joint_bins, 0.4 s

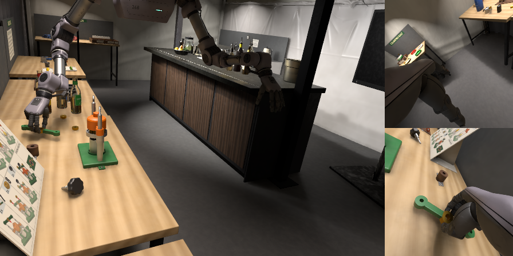R joints -35 29 83 -18 -24 73, 225 -515 40, 0 0 -100, 81 -58 0, 25, tips 15 28 123, 22 69 125, 5 67 125, -12 42 56, -27 39 51. L joints 21 21 79 22 -64 -4, 592 425 232, 0 0 -100, -100 0 0, 96, tips 15 12 123, 26 -105 124, 5 -106 125, -16 -106 122, -40 -102 103. Torso joints 664. Base. Camera 1541 -477 548, -82 46 -35, 45 89 11

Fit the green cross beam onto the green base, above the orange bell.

122 142 168 189 123 40 24 129 135 125 128 124 126 128 125 127 128 128 128 128 129 128 128 128 128 128 128 128 255 128 128 128 128 128 128 128 128 128 128 128 128 128 128 128 128 128 128 128
